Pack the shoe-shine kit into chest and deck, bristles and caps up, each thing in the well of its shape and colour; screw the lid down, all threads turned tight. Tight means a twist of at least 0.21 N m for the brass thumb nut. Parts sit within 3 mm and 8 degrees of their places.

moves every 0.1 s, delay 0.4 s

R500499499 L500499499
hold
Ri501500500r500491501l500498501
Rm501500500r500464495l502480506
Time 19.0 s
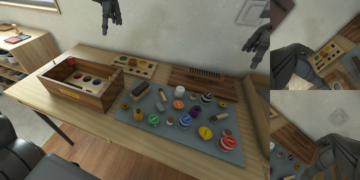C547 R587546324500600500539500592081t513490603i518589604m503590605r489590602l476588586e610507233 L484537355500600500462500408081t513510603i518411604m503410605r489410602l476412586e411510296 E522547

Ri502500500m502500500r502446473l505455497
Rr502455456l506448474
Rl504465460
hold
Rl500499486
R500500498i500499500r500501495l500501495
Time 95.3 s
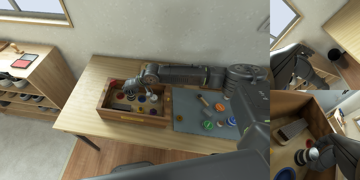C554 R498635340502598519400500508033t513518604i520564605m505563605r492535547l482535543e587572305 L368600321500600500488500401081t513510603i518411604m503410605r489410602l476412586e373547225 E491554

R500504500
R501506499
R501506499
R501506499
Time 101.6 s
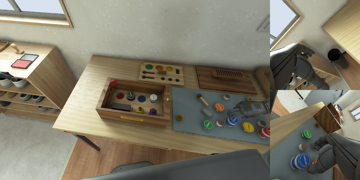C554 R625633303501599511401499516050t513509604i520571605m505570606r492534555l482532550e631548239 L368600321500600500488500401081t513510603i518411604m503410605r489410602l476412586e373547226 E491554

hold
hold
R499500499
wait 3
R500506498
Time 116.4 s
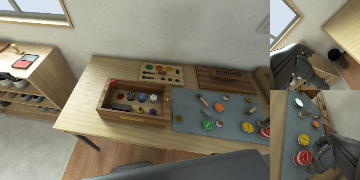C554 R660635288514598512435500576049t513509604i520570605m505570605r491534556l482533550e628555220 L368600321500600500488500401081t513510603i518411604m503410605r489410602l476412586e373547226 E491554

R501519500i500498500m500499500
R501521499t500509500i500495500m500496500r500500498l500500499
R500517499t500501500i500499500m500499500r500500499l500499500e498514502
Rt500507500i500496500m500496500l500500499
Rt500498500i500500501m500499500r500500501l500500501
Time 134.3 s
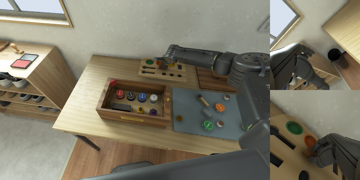C555 R548630387499600502516498599009t513530604i520552604m505551605r492535547l482535543e591560306 L368600321500600500488500401081t513510603i518411604m503410605r489410602l476412586e373547224 E491554

R471459457506501504500
R470463456506501504500
R470466456506500504500e501488500
R472470459505500504500e496485503
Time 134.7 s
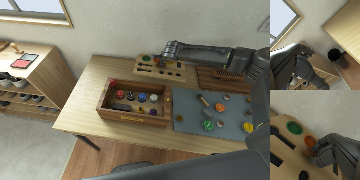C555 R541618377496600508516493598009t513530604i520552604m505551605r492535547l482535543e596556303 L368600321500600500488500401081t513510603i518411604m503410605r489410602l476412586e373547224 E491554

R476475465505500504500e495481504 Le501498502
R483483474e494483504
R491490484e495488503
hold
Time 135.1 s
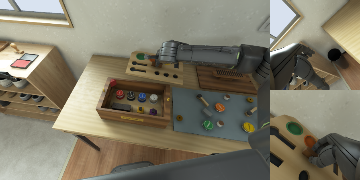C554 R531606364492599515518487598009t513530604i520552604m505551605r492535547l482535543e599552302 L368600321500600500488500401081t513510603i518411604m503410605r489410602l476412586e373547224 E491554

hold
hold
hold
B497503500
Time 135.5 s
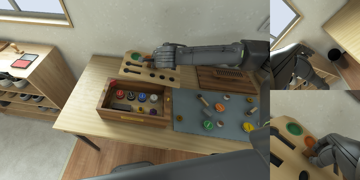C554 R525601356489598519518483597009t513530604i520552604m505551605r492535547l482535543e597547303 L368600321500600500488500401081t513510603i518411604m503410605r489410602l476412586e373547225 E491554

B488510500
B476521500
B466531499
B459537499
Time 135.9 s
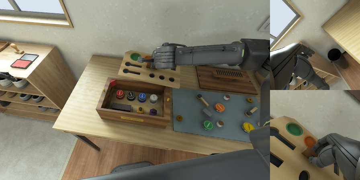C555 R524600355489598519518483597009t513530604i520552604m505551605r492535547l482535543e597547303 L368600321500600500488500401081t513510603i518411604m503410605r489410602l476412586e373547225 E491554

B457538499
B460535500
B469529500
Ri500495499m500492496r499501500 B480519500
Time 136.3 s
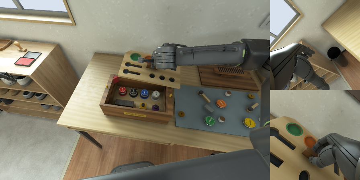C555 R524601354488598519518484597009t513530604i520552604m505551605r492535547l482535543e596547301 L368599320499600500488500401081t513510603i518411604m503410605r489410602l476412586e371547221 E491554

hold
hold
hold
hold
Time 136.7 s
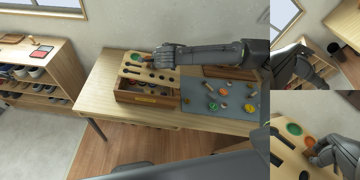C554 R525600356489598519518483597009t513530604i520552604m505551605r492535547l482535543e598547304 L369600322500600501488501401081t513510603i518411604m503410605r489410602l476412586e374547227 E491554

hold
hold
hold
hold
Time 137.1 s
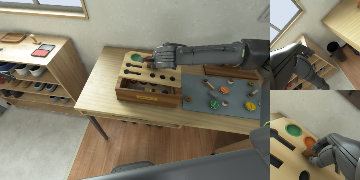C555 R524601355489598519518484597009t513530604i520551605m506551605r491536547l482535543e597547302 L368600321500600500488500401081t513510603i518411604m503410605r489410602l476412586e372547224 E491554

hold
hold
hold
hold
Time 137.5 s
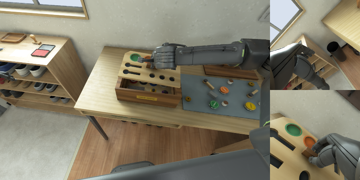C554 R524600355489598519518483597009t513530604i520551605m506551605r491536547l482535543e598547304 L368600321500600500488500401081t513510603i518411604m503410605r489410602l476412586e373547225 E491554

R500506498e497498502
R500514498e493497504
R500520498e494500504
R500520498e493504504
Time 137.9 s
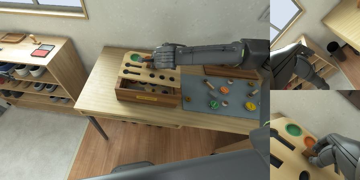C555 R524600355489598519518483597009t513530604i520551605m506551605r491536547l482535543e597547303 L368600321500600500488500401081t513510603i518411604m503410605r489410602l476412586e373547224 E491554

R500514498
hold
hold
hold
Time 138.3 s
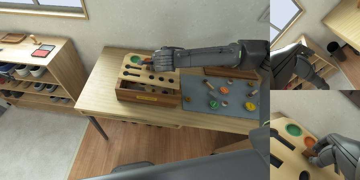C554 R524605355489598519518483597009t513530604i520551605m506551605r491536547l482535543e596547304 L368601321500600500488500401081t513510603i518411604m503410605r489410602l476412586e373547225 E491554

hold
R502499499501500501500
R502499499502498504500
R502499499504497506500
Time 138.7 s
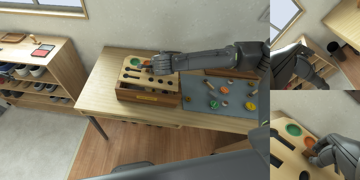C554 R524608355489598519518483597009t513530604i520551605m506551605r491536547l482535543e596548304 L368600321500600500488500401081t513510603i518411604m503410605r489410602l476412586e373547225 E491554

R502501499504497506500
R501503499
R502505499
R501506499
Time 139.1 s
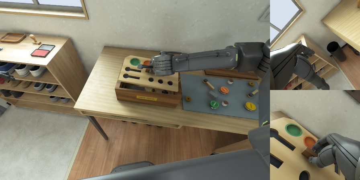C555 R524608355487597520518483597009t513530604i520551605m506551605r491536547l482535543e596548304 L368600321500600500488500401081t513510603i518411604m503410605r489410602l476412586e373547224 E491554

R501507499
R501507498
R501507498
R501506497
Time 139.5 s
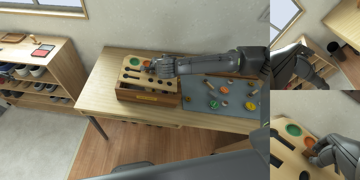C554 R524609355482596522516481597009t513530604i520551605m506551605r491536547l482535543e598550303 L368600321500600500488500401081t513510603i518411604m503410605r489410602l476412586e373547225 E491554

R500505495500501500500
R500504494
R500503493500502500500
R501503493
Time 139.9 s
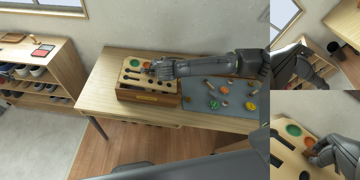C554 R524612355482596522516481597009t513530604i520551605m506551605r491536547l482535543e598551303 L368600321500600500488500401081t513510603i518411604m503410605r489410602l476412586e373547225 E491554

R501504495
R502505497500501500500
R502506498
R502506499
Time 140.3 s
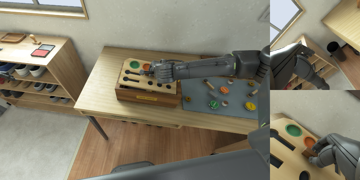C554 R523613354483596522518481596009t513530604i520551605m506551605r491536547l482535543e597553303 L368600321500600500488500401081t513510603i518411604m503410605r489410602l476412586e373547225 E491554

R502506499499500501500
R502506499498500501500
R502506499497499501500
R502506499497499501500e498499501
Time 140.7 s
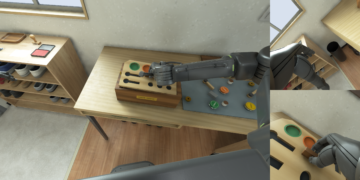C555 R524615353483596522519481596009t513530604i520551605m506551605r491536547l482535543e597554303 L368600321500600500488500401081t513510603i518411604m503410605r489410602l476412586e373547224 E491554

R502506500497499501500
R503506499497499501500
R502506500497499501500
R503506500497499500500t502510496i498494498m499491495
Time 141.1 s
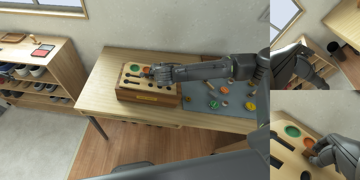C555 R524617353482596520518483597009t513531604i520552605m506552605r491536547l482535543e597555303 L368600321500600500488500401081t513510603i518411604m503410605r489410602l476412586e373547224 E491554

R502507500497499500500
R502506500497499501500
R502506500497499501500
R501506500497499500500
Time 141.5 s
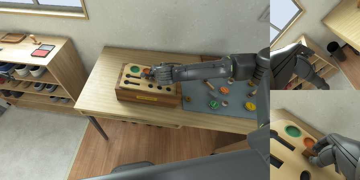C555 R524620354481597516517487598009t513531604i520552605m506552605r491536547l482535543e597555303 L368600321500600500488500401081t513510603i518411604m503410605r489410602l476412586e373547224 E491554

R501506500498500498500t501512496i500496499m499493497
R501506500499500496500
R500505499499500496500
R500505499499500495500
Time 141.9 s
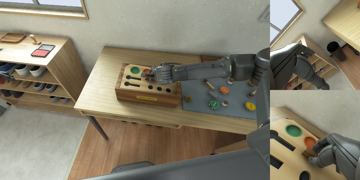C554 R524623354480597513516490598009t513530604i519551605m505551604r491536547l482535543e597555303 L368600321500600500488500401081t513510603i518411604m503410605r489410602l476412586e373547225 E491554

R500505499499500495500
R500505499499500495500
R500504499500500495500
R500505499500500496500
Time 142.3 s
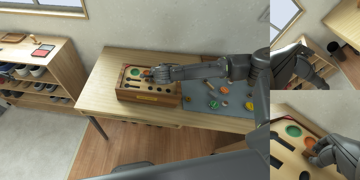C554 R524625354484598512516491598009t513530604i520551605m505551604r491536547l482535543e596556304 L368600321500600500488500401081t513510603i518411604m503410605r489410602l476412586e373547225 E491554

R500505499500500496500
R500505499499500497500
hold
hold
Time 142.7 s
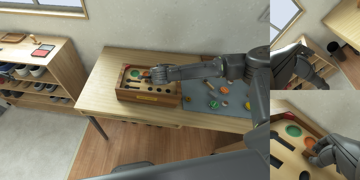C555 R524627354490599511515491598009t513530604i520551605m505551604r491536547l482535543e593556306 L368600321500600500488500401081t513510603i518411604m503410605r489410602l476412586e373547224 E491554

R501499499500500499500
hold
hold
hold
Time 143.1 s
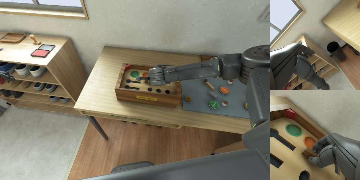C554 R524628354493599510515491599009t513530604i520551605m505551604r491536547l482535543e591557307 L368600321500600500488500401081t513510603i518411604m503410605r489410602l476412586e373547225 E491554

R501500499t500506498i500498499m500496498
Rt501500500i500499500m500499500
Rt500499500i500501500m500501500
Rt500498500i500502500m500502500
Rt500498500i500503500m500502500
Rt500497500i500503500m500503500
R501500499t500496500r500500501l500500501
Rt500496500i500502500m500502500r500498503l500499503
Rr500499503l500499502
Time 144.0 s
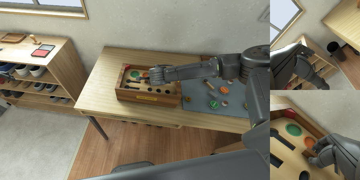C554 R524628354493599510515491599013t513528604i520553605m505553604r491536547l482535543e591557307 L368600321500600500488500401081t513510603i518411604m503410605r489410602l476412586e373547225 E491554

Rt500498500m500501500r500499505l501498504
Rr500499504l500500503
Rr500500503
Rr500500502l500500502
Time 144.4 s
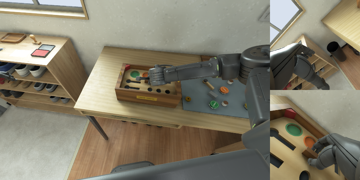C554 R524628354493599510515491599019t513524604i520556605m505555605r491536548l482535544e591557307 L368600321500600500488500401081t513510603i518411604m503410605r489410602l476412586e373547225 E491554

Rr500500502
hold
hold
R501486499t500498500i500501500m500502500l501500501e500490501
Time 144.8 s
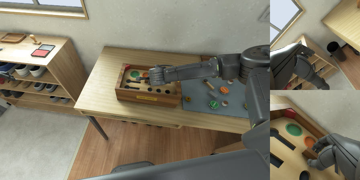C554 R524628354493599510515491599021t513523604i520557605m505556605r491534554l482533549e591557307 L368600321500600500488500401081t513510603i518411604m503410605r489410602l476412586e373547225 E491554

R503473498t500496500i500504500m500504500e507483498
R517465495500496500500t500490500i500509500m500509500e522477489
R534467490499492499500t500486500i500514500m500514500
R551473485499487499500t500485500i500514500m500514500
R562479482498484499500
R568483480498482499500
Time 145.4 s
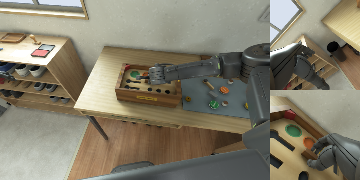C554 R524625354493599510515491599024t513521604i520558605m505558605r491534555l482533550e591555307 L368600321500600500488500401081t513510603i518411604m503410605r489410602l476412586e373547225 E491554

R571485479498481498500e557493432
R571487479498481498500e551497428
R571491478498481498500
R570500479498481498500
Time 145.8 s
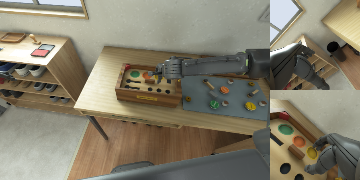C554 R538615350493599508502492600056t513505604i520573605m505573605r491534555l482533550e610548292 L368600321500600500488500401081t513510603i518411604m503410605r489410602l476412586e373547225 E491554

R570509479499481498500
R567520480499482498500
R565528481499482498500e512512454
R563534482499483498500e508510464
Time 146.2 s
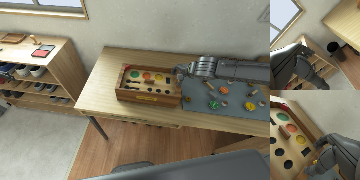C554 R560613344494600504481495598058t513504604i520574605m505574605r491534555l482533550e625549270 L368600321500600500488500401081t513510603i518411604m503410605r489410602l476412586e373547225 E491554

R562537482500483498500
R562537482500483497500
R562537482500483497500
R560537482500484497500
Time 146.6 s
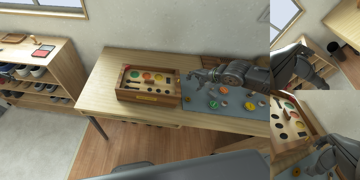C554 R580619338495600501462497593058t513504604i520574605m505574605r491534555l482533550e629552254 L368600321500600500488500401081t513510603i518411604m503410605r489410602l476412586e373547225 E491554

R556536484500485498500
R546532487501488498500
R535526490501491498500
R522517494501494498500
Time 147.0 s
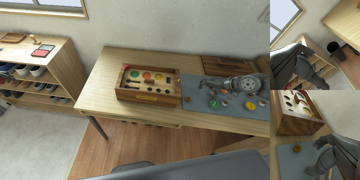C554 R597628333497600500448498586058t513504604i520574605m505574605r491534555l482533550e630553250 L368600321500600500488500401081t513510603i518411604m503410605r489410602l476412586e373547225 E491554

hold
hold
hold
hold
